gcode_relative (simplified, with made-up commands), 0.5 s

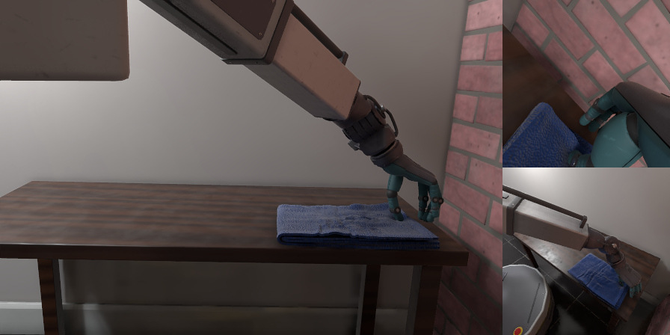R 758 -49 27, -1 -12 -99, 83 -55 6, 36, tips 14 22 122, 21 73 123, 4 73 123, -12 73 120, -28 75 108. Camera -34 -447 310, 64 74 -23, 76 -65 3

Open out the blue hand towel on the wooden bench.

G91 G1 X0.0 Y0.0 Z0.0 A0.0 B0.0 C0.0 S0.6
M100 (thumb) 4.3 26.9 -3.8
M100 (index) 0.1 -17.6 -1.9
M100 (middle) 0.0 -15.3 -1.7
M100 (ring) -0.1 -14.0 0.1
